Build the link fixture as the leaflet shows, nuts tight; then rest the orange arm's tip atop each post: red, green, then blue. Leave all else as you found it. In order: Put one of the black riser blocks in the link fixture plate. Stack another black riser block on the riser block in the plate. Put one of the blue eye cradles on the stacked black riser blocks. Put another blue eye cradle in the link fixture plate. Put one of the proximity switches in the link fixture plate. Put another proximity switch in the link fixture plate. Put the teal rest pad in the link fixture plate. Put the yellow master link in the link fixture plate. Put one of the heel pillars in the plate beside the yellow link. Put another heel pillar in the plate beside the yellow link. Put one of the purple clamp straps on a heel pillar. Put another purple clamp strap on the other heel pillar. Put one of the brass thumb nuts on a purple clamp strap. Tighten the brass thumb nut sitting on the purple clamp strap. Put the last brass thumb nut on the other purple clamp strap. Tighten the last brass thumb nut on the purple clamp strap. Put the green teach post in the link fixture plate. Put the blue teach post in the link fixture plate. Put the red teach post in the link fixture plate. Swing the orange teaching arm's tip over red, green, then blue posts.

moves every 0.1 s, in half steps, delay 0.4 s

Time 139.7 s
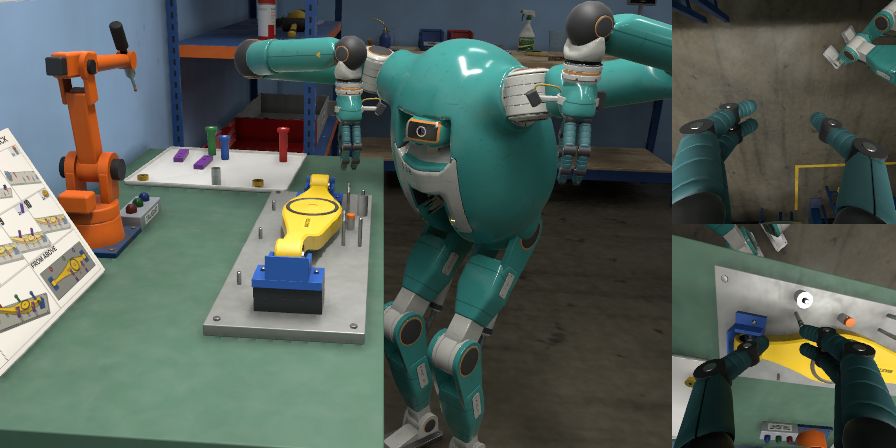C520 R507595624500600496518496402034t500474646i512525647m488525647e451548675 L600572528499600501515500599060t500539645i512462647m488462647e666533560

R390512572501502501500e529482620
R388514573503502500500
R387514574503502500500
R388514573501502501500
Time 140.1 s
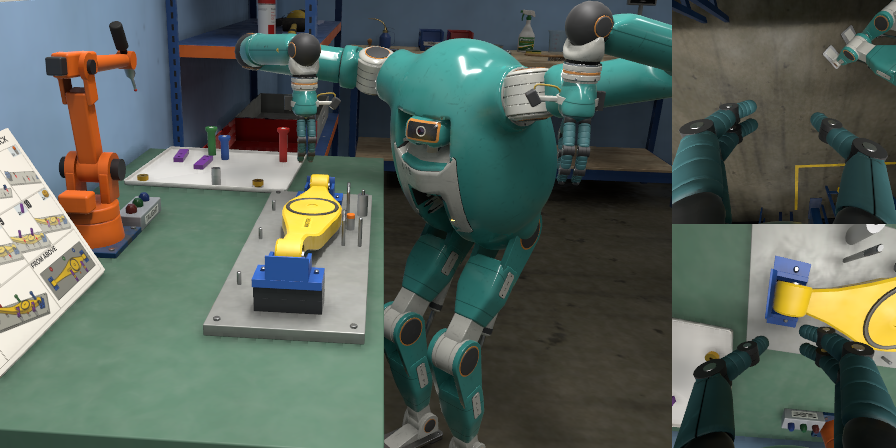C520 R482596640500600498516498401034t500474646i512525647m488525647e449547708 L600572528499600501515500599060t500539645i512462647m488462647e666533560

R391514573501502501500
R390514574501502501500
R397514570
R419512555501502501500
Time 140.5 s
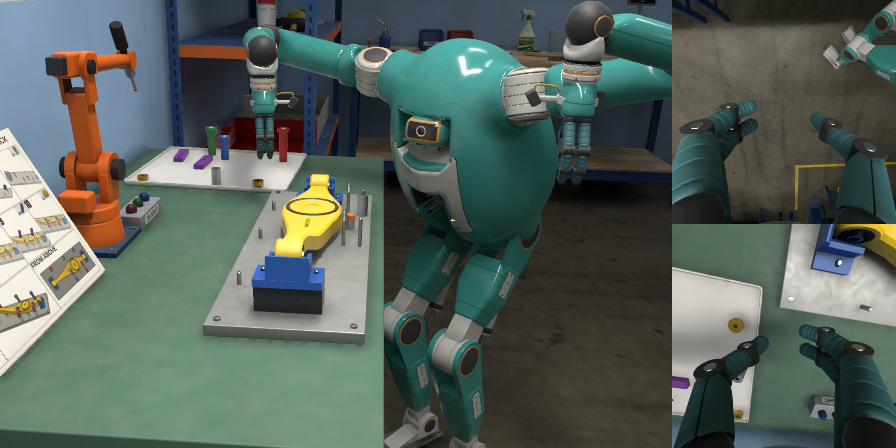C520 R457599656501600499514499401034t500474646i512525647m488525647e457542732 L600572528499600500515500599060t500539645i512462647m488462647e666533560

R447506535
R473502516
hold
hold
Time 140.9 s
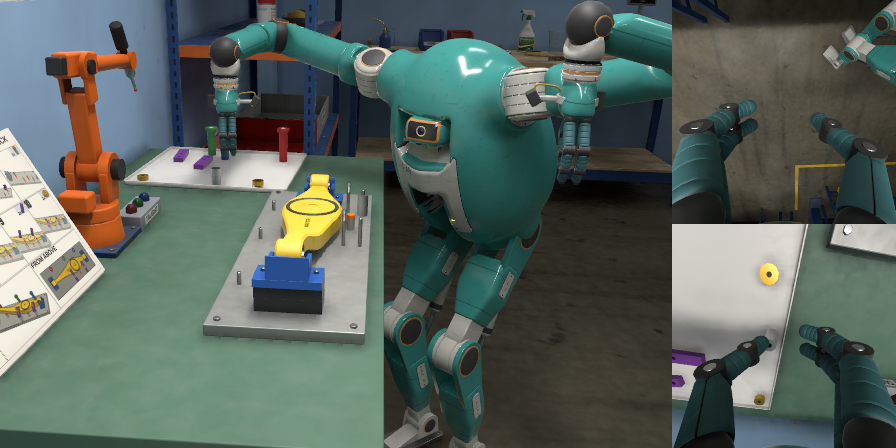C520 R433602673501600499513499401034t500474646i512525647m488525647e463539741 L600572528499600500515500599060t500539645i512462647m488462647e666533560

hold
hold
hold
R503518497
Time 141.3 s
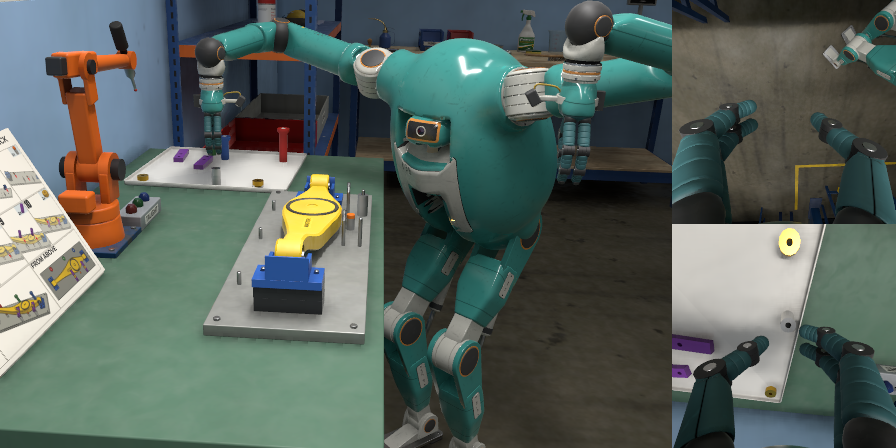C520 R425603678500600500512500401034t500474646i512525647m488525647e463539742 L600572528499600500515500599060t500539645i512462647m488462647e666533560

R503538494
R501556496
R501562496
R501550499
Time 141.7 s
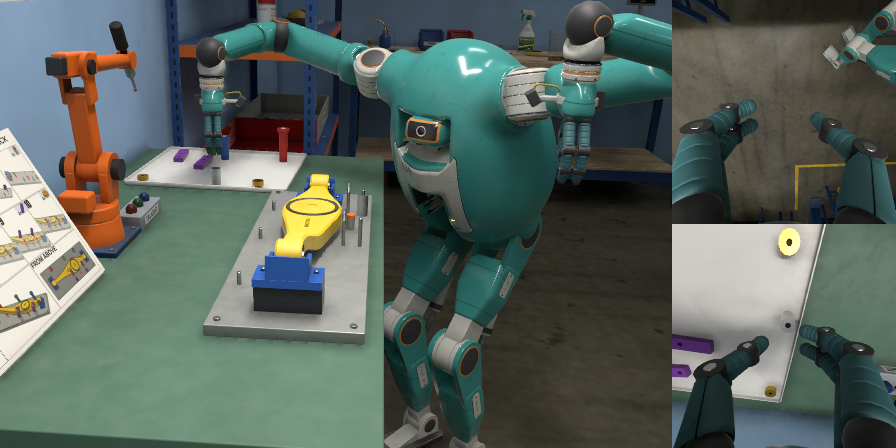C520 R426603677500600500512500401034t500474646i512525647m488525647e463539742 L600572528499600500515500599060t500539645i512462647m488462647e666533560

R500532500
R501518501
R500508500
hold
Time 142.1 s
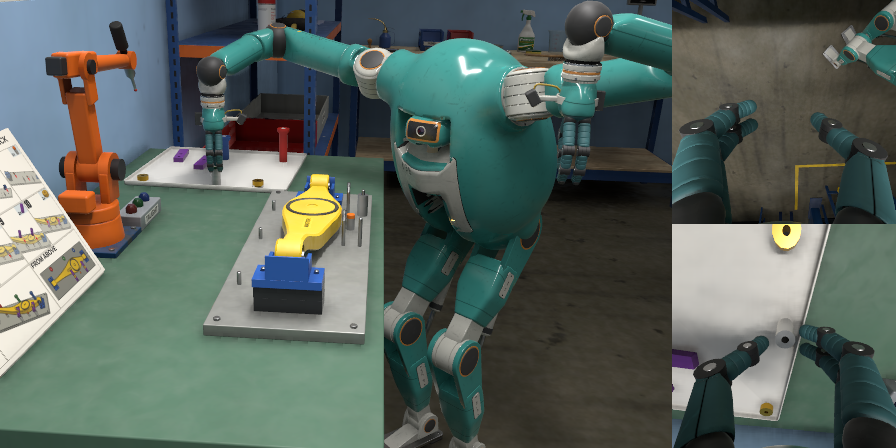C520 R426615676500600500512500401034t500474646i512525647m488525647e461543741 L600572528499600500515500599060t500539645i512462647m488462647e666533560

hold
R500500500
hold
Rt500504500i500495500m500495500
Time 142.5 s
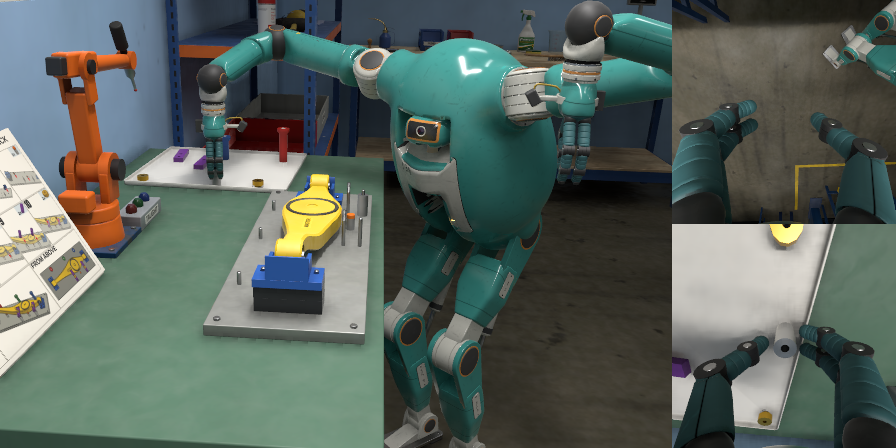C520 R426619676500600500512500401034t500474646i512525647m488525647e461544741 L600572528499600500515500599060t500539645i512462647m488462647e666533560

R500502500t500512500i500487500m500487500
R500506500t500512500m500487500
Rt500503499i500497499m500497499
Rt500507496i500495497m500495497
Rt500515493i500489495m500490495
Rt500518492i500486495m500487495
R500496500
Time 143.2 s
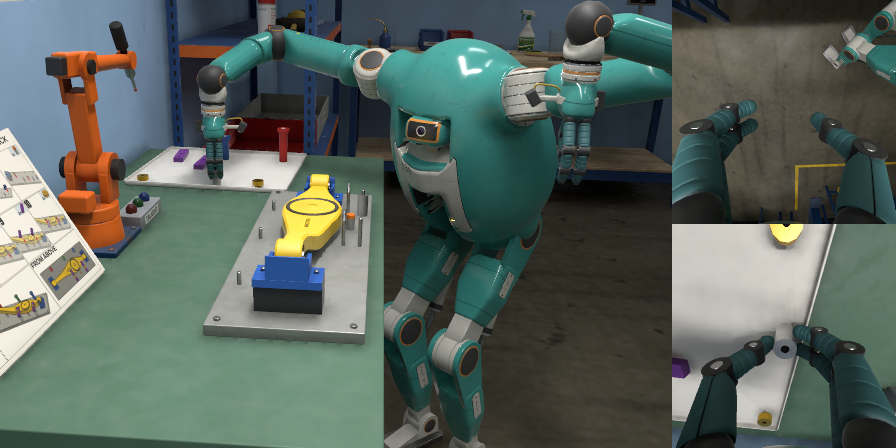C520 R426620676500600500512500401017t500482646i512516647m488516647e461545741 L600572528499600500515500599060t500539645i512462647m488462647e666533560

R500476500t500516493i500487495m500486495
R501452499
R510428487
R522414471e500478492
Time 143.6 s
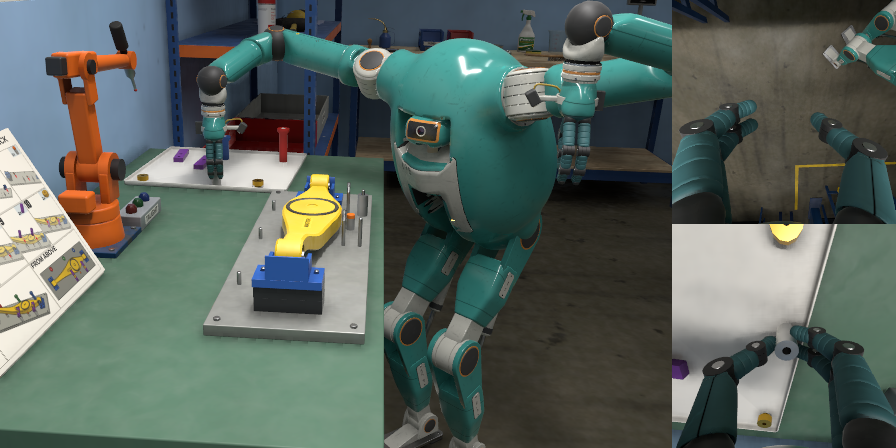C520 R426620676500600500512500401013t500485644i512514646m488515646e461545740 L600572528499600500515500599060t500539645i512462647m488462647e666533560

R546428441500498500500
R566456417
R577474402
R583478397500498500500
